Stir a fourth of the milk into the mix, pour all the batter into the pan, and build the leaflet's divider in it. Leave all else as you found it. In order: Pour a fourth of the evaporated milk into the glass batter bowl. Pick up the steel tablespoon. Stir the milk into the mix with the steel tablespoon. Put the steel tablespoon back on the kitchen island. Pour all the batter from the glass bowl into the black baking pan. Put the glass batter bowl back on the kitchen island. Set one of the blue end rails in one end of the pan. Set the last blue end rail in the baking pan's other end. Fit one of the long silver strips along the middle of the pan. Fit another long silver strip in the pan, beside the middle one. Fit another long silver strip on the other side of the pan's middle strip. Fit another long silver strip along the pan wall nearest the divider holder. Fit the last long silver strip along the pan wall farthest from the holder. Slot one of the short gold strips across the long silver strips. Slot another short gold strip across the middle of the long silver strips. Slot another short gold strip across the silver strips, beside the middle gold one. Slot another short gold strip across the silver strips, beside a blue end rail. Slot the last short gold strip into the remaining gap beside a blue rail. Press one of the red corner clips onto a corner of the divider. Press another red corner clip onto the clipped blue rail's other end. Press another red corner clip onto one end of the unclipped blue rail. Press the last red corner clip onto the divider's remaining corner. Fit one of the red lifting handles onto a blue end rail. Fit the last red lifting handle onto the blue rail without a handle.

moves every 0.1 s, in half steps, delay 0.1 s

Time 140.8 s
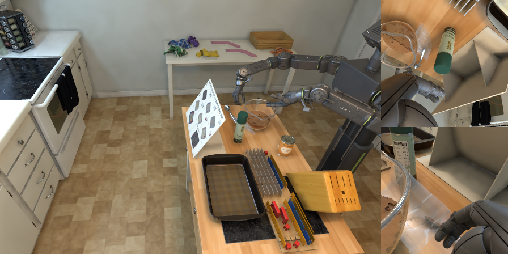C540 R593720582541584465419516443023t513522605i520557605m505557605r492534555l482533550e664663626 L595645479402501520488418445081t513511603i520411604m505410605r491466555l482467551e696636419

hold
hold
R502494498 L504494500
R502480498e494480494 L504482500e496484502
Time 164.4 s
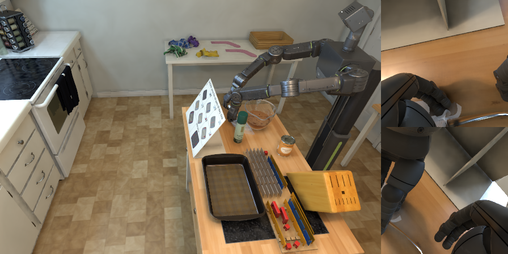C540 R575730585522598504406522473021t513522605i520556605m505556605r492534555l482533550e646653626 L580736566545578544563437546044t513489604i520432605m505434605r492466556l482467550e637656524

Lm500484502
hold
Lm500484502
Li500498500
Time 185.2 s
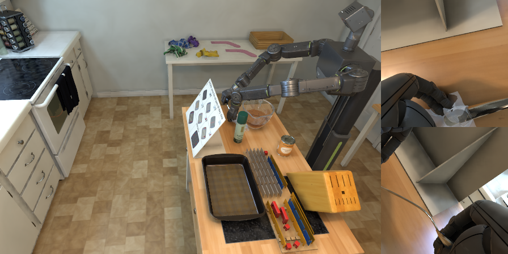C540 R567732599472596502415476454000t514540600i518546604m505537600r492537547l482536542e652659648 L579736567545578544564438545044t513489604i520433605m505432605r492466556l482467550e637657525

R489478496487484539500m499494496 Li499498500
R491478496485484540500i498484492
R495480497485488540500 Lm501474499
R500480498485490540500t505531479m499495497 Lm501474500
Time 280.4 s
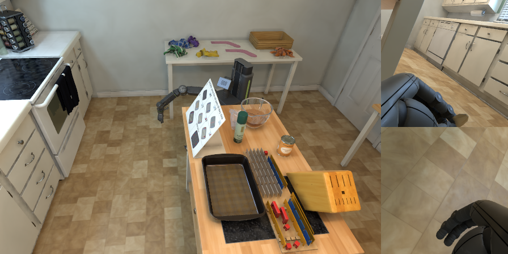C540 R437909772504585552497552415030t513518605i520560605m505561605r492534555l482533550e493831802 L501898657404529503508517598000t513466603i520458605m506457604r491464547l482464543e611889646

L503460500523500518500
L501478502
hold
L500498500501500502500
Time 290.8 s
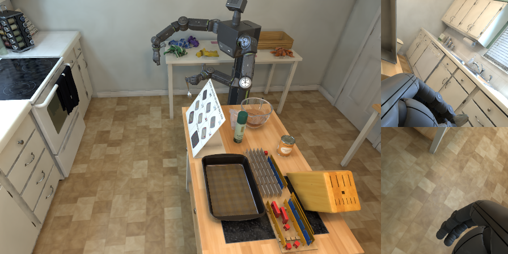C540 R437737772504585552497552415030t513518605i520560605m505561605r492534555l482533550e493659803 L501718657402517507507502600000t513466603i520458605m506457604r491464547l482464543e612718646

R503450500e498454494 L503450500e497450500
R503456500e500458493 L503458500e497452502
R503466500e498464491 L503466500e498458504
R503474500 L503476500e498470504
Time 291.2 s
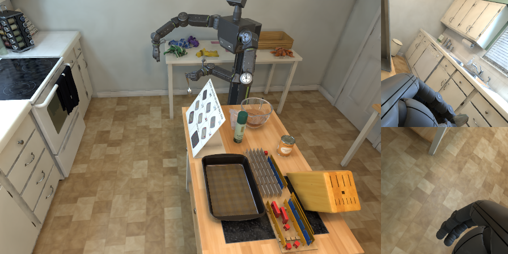C540 R437728772504585552497552415030t513518605i520560605m505561605r492534555l482533550e493650803 L501709657402517507507502600000t513466603i520458605m506457604r491464547l482464543e612709646

Le497484502
hold
hold
hold
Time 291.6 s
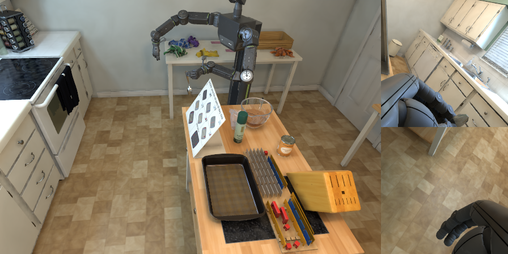C540 R437726772504585552497552415030t513518605i520560605m505561605r492534555l482533550e493647802 L501706658402517507507502600000t513466603i520458605m506457604r491464547l482464543e613705646

L503496500
E502491
E506470
E510449
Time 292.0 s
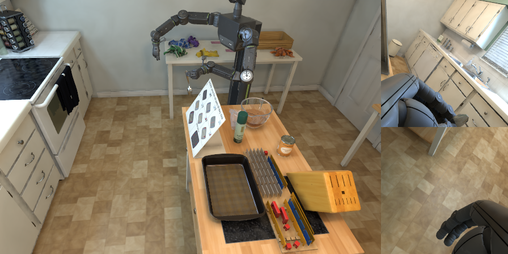C540 R437725772504585552497552415030t513518605i520560605m505561605r492534555l482533550e493647803 L501706658402517507507502600000t513466603i520458605m506457604r491464547l482464543e613705646

E511442
E509457
hold
hold
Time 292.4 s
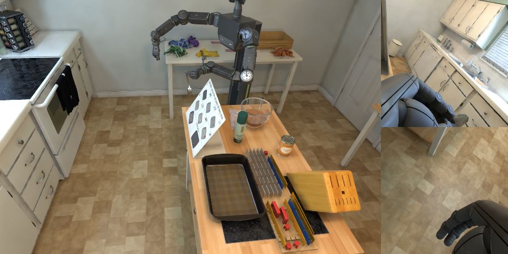C540 R437725772504585552497552415030t513518605i520560605m505561605r492534555l482533550e493647803 L501706658402517507507502600000t513466603i520458605m506457604r491464547l482464543e613705646

hold
hold
hold
hold
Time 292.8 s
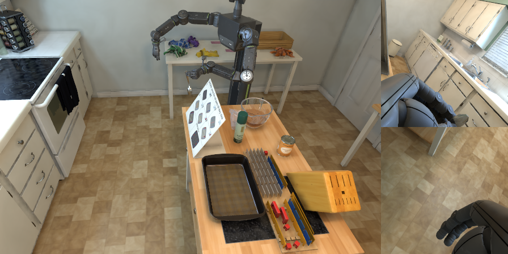C540 R437725772504585552497552415030t513518605i520560605m505561605r492534555l482533550e493647803 L501706658402517507507502600000t513466603i520458605m506457604r491464547l482464543e613705646

hold
hold
hold
hold
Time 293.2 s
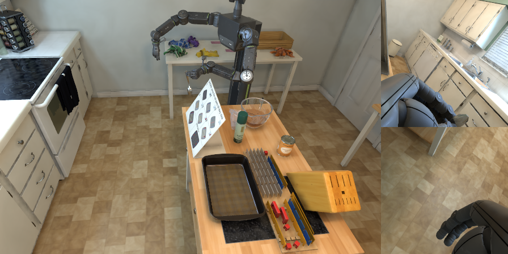C540 R437725772504585552497552415030t513518605i520560605m505561605r492534555l482533550e493647803 L501706658402517507507502600000t513466603i520458605m506457604r491464547l482464543e613705646

hold
hold
hold
hold
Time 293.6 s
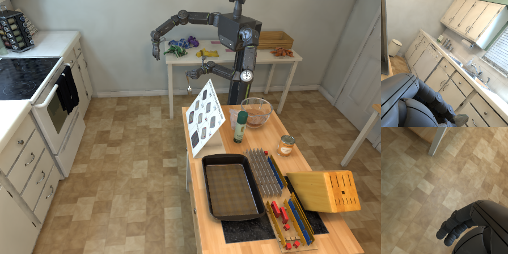C540 R437725772504585552497552415030t513518605i520560605m505561605r492534555l482533550e493647803 L501706658402517507507502600000t513466603i520458605m506457604r491464547l482464543e613705646

hold
hold
hold
hold
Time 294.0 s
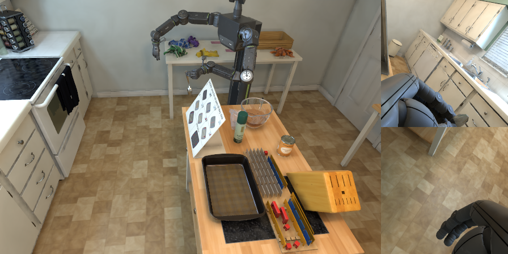C540 R437725772504585552497552415030t513518605i520560605m505561605r492534555l482533550e493647803 L501706658402517507507502600000t513466603i520458605m506457604r491464547l482464543e613705646

hold
hold
Lt504469482
hold
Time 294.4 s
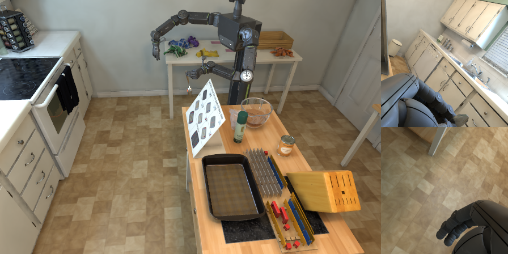C540 R437725772504585552497552415030t513518605i520560605m505561605r492534555l482533550e493647803 L501706658402517507507502600000t513466603i520458605m506457604r491464547l482464543e613705646

hold
hold
hold
hold
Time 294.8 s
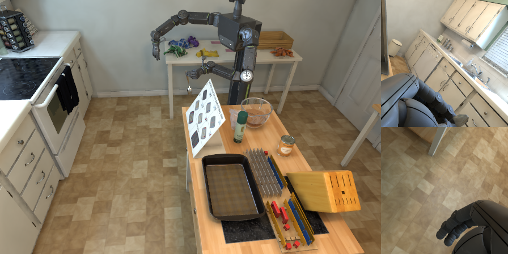C540 R437725772504585552497552415030t513518605i520560605m505561605r492534555l482533550e493647803 L501706658402517507507502600000t513467603i519458605m506457604r491464547l482464543e613705646

hold
hold
hold
hold
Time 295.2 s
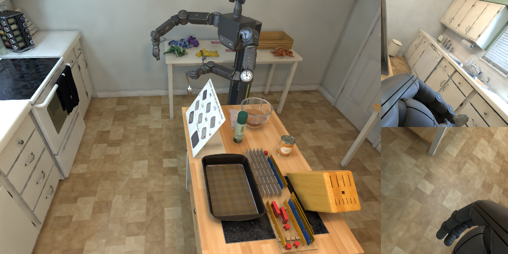C540 R437725772504585552497552415030t513518605i520560605m505561605r492534555l482533550e493647803 L501706658402517507507502600000t513467603i519458605m506457604r491464547l482464543e613705646

hold
hold
hold
hold
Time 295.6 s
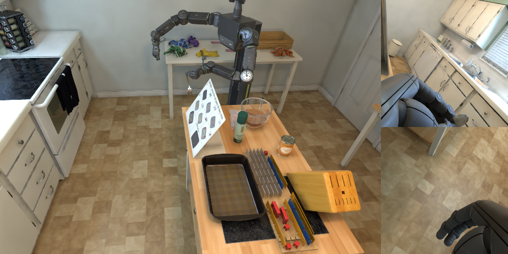C540 R437725772504585552497552415030t513518605i520560605m505561605r492534555l482533550e493647803 L501706658402517507507502600000t513467603i519458605m506457604r491464547l482464543e613705646

hold
hold
hold
hold
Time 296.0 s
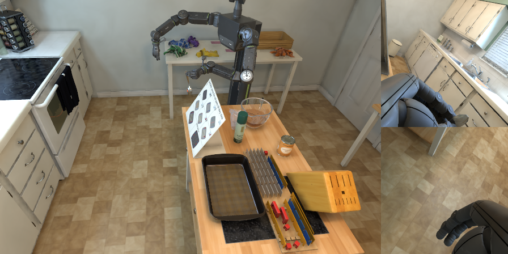C540 R437725772504585552497552415030t513518605i520560605m505561605r492534555l482533550e493647803 L501706658402517507507502600000t513467603i519458605m506457604r491464547l482464543e613705646

hold
hold
hold
hold
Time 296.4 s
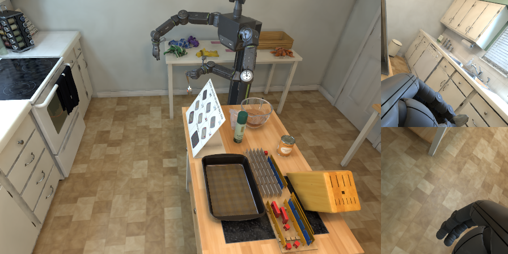C540 R437725772504585552497552415030t513518605i520560605m505561605r492534555l482533550e493647803 L501706658402517507507502600000t513467603i519458605m506457604r491464547l482464543e613705646

hold
hold
hold
hold
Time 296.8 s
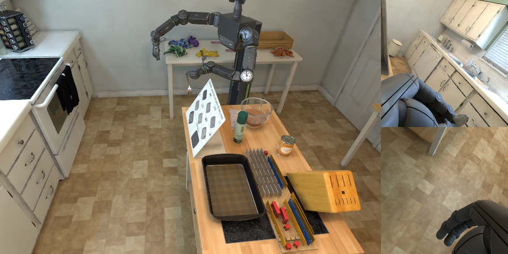C540 R437725772504585552497552415030t513518605i520560605m505561605r492534555l482533550e493647803 L501706658402517507507502600000t513467603i519458605m506457604r491464547l482464543e613705646

hold
hold
hold
hold
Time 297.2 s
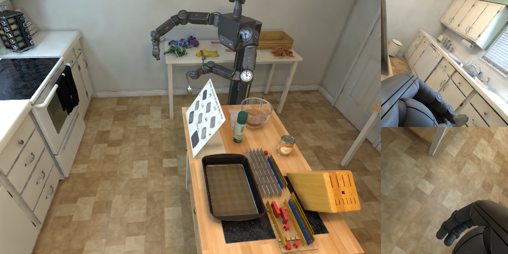C540 R437725772504585552497552415030t513518605i520560605m505561605r492534555l482533550e493647803 L501706658402517507507502600000t513467603i519458605m506457604r491464547l482464543e613705646

hold
hold
hold
hold
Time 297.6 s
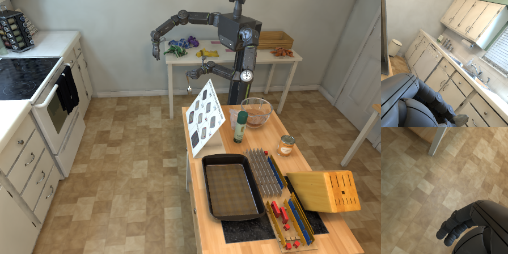C540 R437725772504585552497552415030t513518605i520560605m505561605r492534555l482533550e493647803 L501706658402517507507502600000t513467603i519458605m506457604r491464547l482464543e613705646

hold
hold
hold
hold
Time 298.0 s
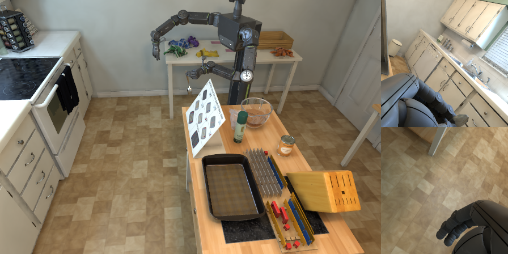C540 R437725772504585552497552415030t513518605i520560605m505561605r492534555l482533550e493647803 L501706658402517507507502600000t513467603i519458605m506457604r491464547l482464543e613705646

hold
hold
hold
hold
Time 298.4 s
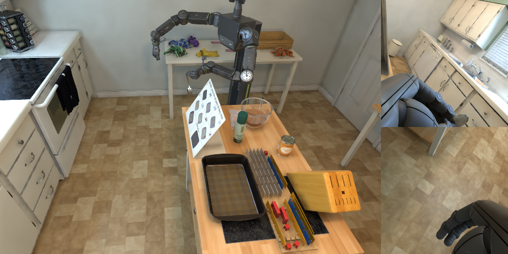C540 R437725772504585552497552415030t513518605i520560605m505561605r492534555l482533550e493647803 L501706658402517507507502600000t513467603i519458605m506457604r491464547l482464543e613705646

Lt505469482i493522486m498517489
hold
hold
hold
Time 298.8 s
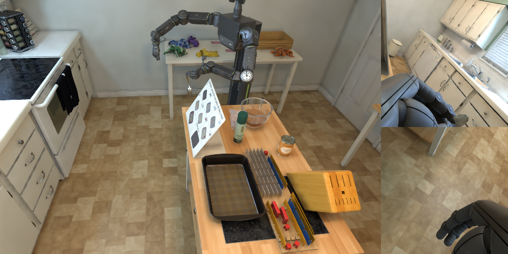C540 R437725772504585552497552415030t513518605i520560605m505561605r492534555l482533550e493647803 L501706658402517507507502600000t513467603i520458605m505457604r491464547l482464543e613705646

hold
hold
hold
hold
